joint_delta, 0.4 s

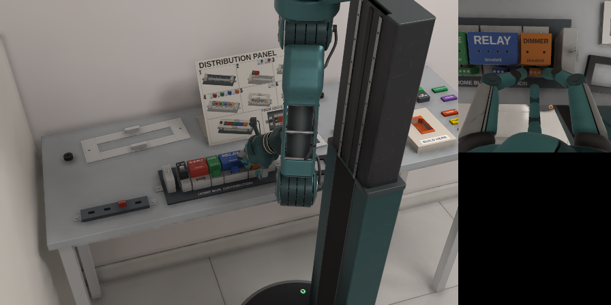R joints 112 -33 117 55 -66 73, 105 -221 56, 1 -42 -91, -87 44 -21, 28, tips 0 -24 153, 21 12 153, -16 9 151. Torso joints 834. Base. Camera 522 968 1159, -21 -74 -64, -96 29 -2

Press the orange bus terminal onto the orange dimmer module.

R462525541437463620502t500501500i500500500m497502501 B500500500
